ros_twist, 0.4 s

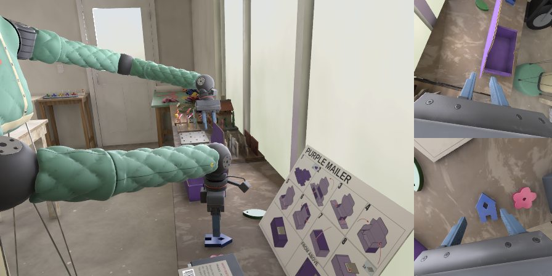R 820 -227 57, -1 1 -100, -10 -99 0, 75. L 833 311 214, 6 -50 -86, -99 -15 2, 31. Base. Camera 778 -1000 560, 3 96 -29, 100 -4 -4

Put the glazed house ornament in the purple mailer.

right_twist: {linear: {x: -0.003, y: -0.016, z: -0.013}, angular: {x: 0.00, y: 0.00, z: 0.00}}
right_gripper: {position: 0.075}
left_twist: {linear: {x: -0.002, y: 0.003, z: 0.001}, angular: {x: 0.00, y: 0.00, z: 0.00}}
left_gripper: {position: 0.031}
cmd_vel: {linear: {x: 0.000, y: 0.000}, angular: {z: -0.002}}
